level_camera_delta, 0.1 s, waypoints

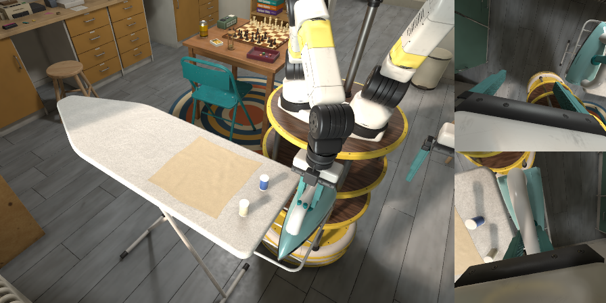R 220 632 501, 0 100 0, 82 0 -57, 29. L 477 497 430, 0 100 0, -82 0 57, 110. Camera 1609, 0 67 74, 100 0 0

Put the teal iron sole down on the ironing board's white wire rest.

R500506501500498500540 L500500501500500500500
